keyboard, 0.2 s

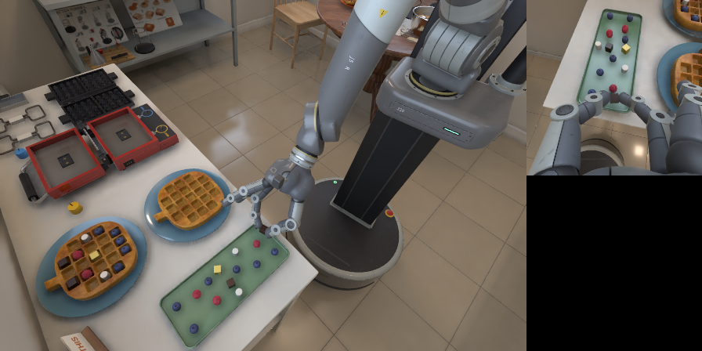R 33 575 293, -41 76 -50, -78 0 63, 13, tips 0 -19 176, 30 109 169, 0 17 177, -30 109 169. Camera 635, 4 79 61, 100 -5 0

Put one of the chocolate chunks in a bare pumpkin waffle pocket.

> a34 r18 w11 e1 x13 index 0 -2 0 ring 0 -2 1
